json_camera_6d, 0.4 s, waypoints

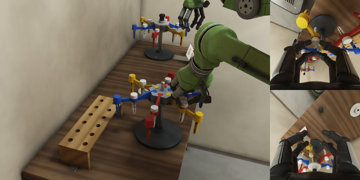R 258 -294 1277, -3 85 52, -85 25 -46, 37, tips 18 -27 146, 18 26 146, -18 26 146, -18 -26 147. L 148 21 834, -13 52 85, -98 8 -20, 19, tips 18 18 146, 18 -17 146, -18 -9 144, -18 8 144. Base. Camera 647, 3 -85 -52
{"right": {"position": [0.258, -0.294, 1.277], "rotation": [0.526, 0.458, -0.717, -0.850, 0.254, -0.461], "gripper": 0.037, "thumb": [0.018, -0.027, 0.146], "index": [0.018, 0.026, 0.146], "middle": [-0.018, 0.026, 0.146], "ring": [-0.018, -0.026, 0.147]}, "left": {"position": [0.148, 0.021, 0.834], "rotation": [0.168, 0.854, -0.493, -0.977, 0.076, -0.201], "gripper": 0.019, "thumb": [0.018, 0.018, 0.146], "index": [0.018, -0.017, 0.146], "middle": [-0.018, -0.009, 0.144], "ring": [-0.018, 0.008, 0.144]}, "base": [0.000, 0.000, 0.000]}

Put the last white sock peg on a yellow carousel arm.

{"right": {"position": [0.190, -0.252, 1.224], "rotation": [0.787, 0.341, -0.514, -0.616, 0.399, -0.679], "gripper": 0.041, "thumb": [0.018, -0.029, 0.146], "index": [0.018, 0.029, 0.146], "middle": [-0.018, 0.029, 0.146], "ring": [-0.018, -0.029, 0.147]}, "left": {"position": [0.147, 0.025, 0.838], "rotation": [0.168, 0.854, -0.493, -0.977, 0.076, -0.201], "gripper": 0.026, "thumb": [0.018, 0.023, 0.146], "index": [0.018, -0.021, 0.146], "middle": [-0.018, -0.015, 0.144], "ring": [-0.018, 0.014, 0.145]}, "base": [0.000, 0.000, 0.000]}
